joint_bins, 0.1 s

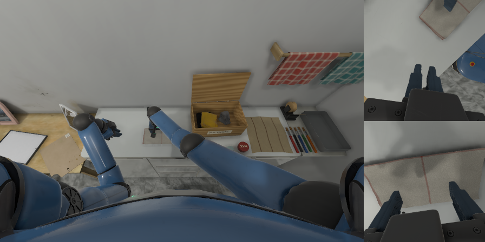R joints -39 43 32 0 -75 36, 528 147 57, 1 0 -100, 5 -100 0, 88. L joints 30 5 115 17 -111 -79, 452 358 189, 26 -18 -95, -82 -56 -12, 13. Torso joints 767. Base. Head 0 58. Camera 100 1 882, 53 0 -85, 0 -100 0

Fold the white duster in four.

127 121 137 125 131 129 238 128 128 128 128 128 128 35 128 128 128 128 128 128
